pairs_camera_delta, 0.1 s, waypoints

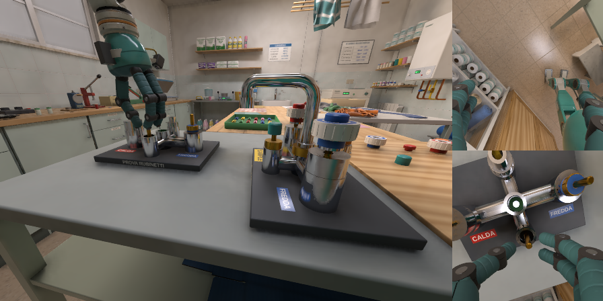R -171 -63 332, 10 94 34, 90 6 -43, 28, tips 0 -23 145, 12 22 147, -12 21 147. L -421 -41 -198, 0 94 34, 79 -21 58, 126, tips 0 75 145, 12 -74 147, -12 -74 147. Base. Head -38 20. Camera 1010, 0 -94 -34

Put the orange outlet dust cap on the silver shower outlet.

R: position x=+0 y=-14 z=-5 rotation rx=+0.1 ry=-0.1 rz=+0.1 grip=+1 thumb thumb_x=+0 thumb_y=+0 thumb_z=+0 index index_x=+0 index_y=+1 index_z=+0 middle middle_x=+0 middle_y=+1 middle_z=+0 | L: position x=+0 y=+0 z=+0 rotation rx=-0.1 ry=+0.1 rz=-0.3 | base forward=+0 left=+0 turn_left=+0.0 | head pan=+0.1 tilt=-0.1
